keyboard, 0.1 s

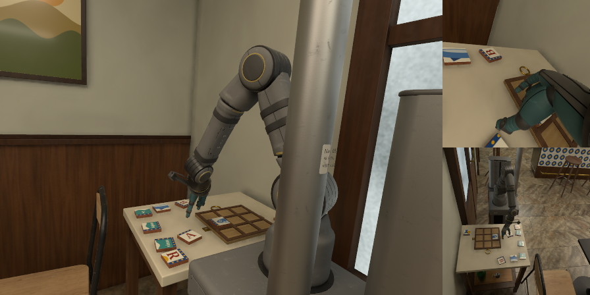R -66 343 792, -26 96 12, 40 -1 91, 39, tips 13 4 105, 13 75 105, 5 37 62. Base. Camera 405, 1 15 99, 100 -8 0

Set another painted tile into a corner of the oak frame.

> a11 s3 q4 l1
